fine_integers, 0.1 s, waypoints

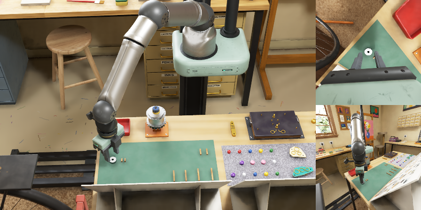R 567 -356 41, 0 0 -100, -77 64 0, 36. Base. Camera 1534 -172 1266, -70 -1 -71, 2 100 -3
56668,-35642,4068,13304,-28431,-56,3593,0,0,0

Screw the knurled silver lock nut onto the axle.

56675,-35632,3780,13201,-28484,21,3593,0,6,1
